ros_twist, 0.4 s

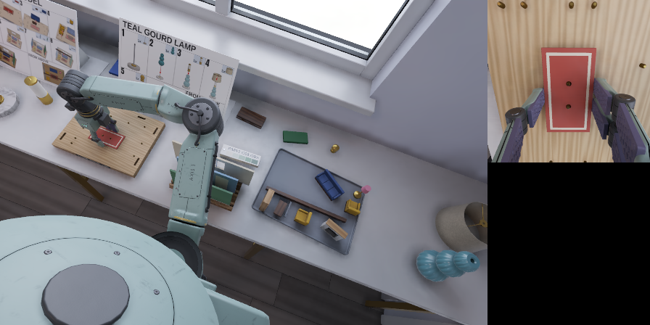R 543 436 45, -1 0 -100, 100 1 -1, 57. Base. Camera 211 -86 911, 44 4 -90, 34 -93 12

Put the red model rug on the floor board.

twist: {linear: {x: -0.001, y: 0.001, z: -0.006}, angular: {x: 0.00, y: 0.00, z: 0.00}}
gripper: {position: 0.072}
cmd_vel: {linear: {x: 0.000, y: 0.000}, angular: {z: 0.000}}
